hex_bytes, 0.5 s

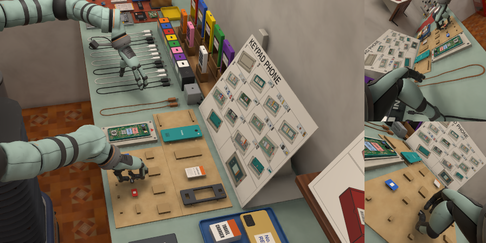R -104 910 767, 2 100 1, 98 -3 22, 6, tips 15 26 90, 15 53 92, 5 37 62. L -136 852 1144, 0 100 0, -76 0 66, 81, tips 13 10 103, 18 -89 104, 3 -90 105. Base. Camera 922, 2 67 74, 100 -4 0

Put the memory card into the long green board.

8067F9828800800800EE57FF80C8008017EC800800800800800800800800800800000800800800800800800800800800800800800
